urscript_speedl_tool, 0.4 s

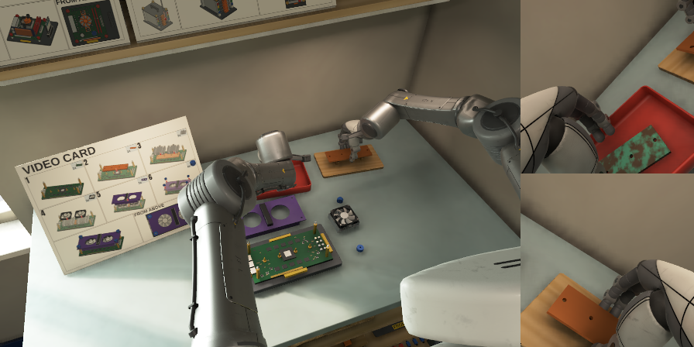R 250 867 928, 0 100 0, -20 0 98, 39, tips 14 23 134, 26 78 135, 6 78 135, -11 45 62. L 14 867 843, -4 100 1, 6 1 -100, 50, tips 13 -18 134, 26 -83 135, 7 -84 135, -11 -43 71. Base. Camera 1734, -2 72 70, 100 3 0

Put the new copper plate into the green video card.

speedl(in_tool([0.121, -0.135, -0.090, 0.00, 0.00, -0.07]), a=5) # right
rq_move(195) # right
set_thumb([0.000, 0.000, 0.000]) # right
set_index([0.000, 0.000, 0.000]) # right
set_middle([0.000, 0.000, 0.000]) # right
set_ring([-0.003, 0.005, -0.003]) # right
speedl(in_tool([-0.060, 0.100, -0.062, -0.01, 0.01, -0.07]), a=5) # left
rq_move(80) # left
set_thumb([-0.003, 0.029, 0.000]) # left
set_index([0.000, -0.031, 0.000]) # left
set_middle([0.000, -0.031, 0.000]) # left
set_ring([0.000, 0.000, 0.000]) # left
set_base([0.000, 0.000, 0.000])
